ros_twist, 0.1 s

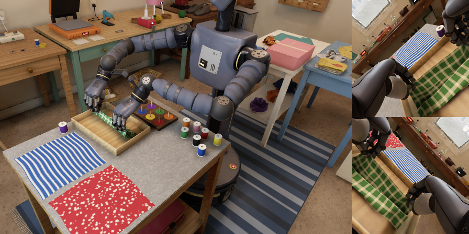R 637 -213 849, 13 5 -99, 92 35 14, 0, tips 16 47 121, 22 59 125, 4 57 124, -13 54 122, -27 57 109. L 634 -44 851, 15 -2 -99, -98 10 -15, 0, tips 16 -43 122, 21 -56 125, 5 -55 125, -13 -51 122, -28 -53 110. Base. Camera 1101 669 1525, -61 -53 -59, -69 72 7

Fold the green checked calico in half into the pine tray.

right_twist: {linear: {x: 0.000, y: 0.000, z: 0.000}, angular: {x: 0.00, y: 0.00, z: 0.00}}
right_gripper: {position: 0.000}
right_thumb: {thumb_x: 0.000, thumb_y: 0.000, thumb_z: 0.000}
right_index: {index_x: 0.000, index_y: 0.000, index_z: 0.000}
right_middle: {middle_x: 0.000, middle_y: 0.000, middle_z: 0.000}
right_ring: {ring_x: 0.000, ring_y: 0.000, ring_z: 0.000}
right_little: {little_x: 0.000, little_y: 0.000, little_z: 0.000}
left_twist: {linear: {x: 0.000, y: 0.000, z: 0.000}, angular: {x: 0.00, y: 0.00, z: 0.00}}
left_gripper: {position: 0.000}
left_thumb: {thumb_x: 0.000, thumb_y: 0.000, thumb_z: 0.000}
left_index: {index_x: 0.000, index_y: 0.000, index_z: 0.000}
left_middle: {middle_x: 0.000, middle_y: 0.000, middle_z: 0.000}
left_ring: {ring_x: 0.000, ring_y: 0.000, ring_z: 0.000}
left_little: {little_x: 0.000, little_y: 0.000, little_z: 0.000}
cmd_vel: {linear: {x: 0.000, y: 0.000}, angular: {z: 0.00}}
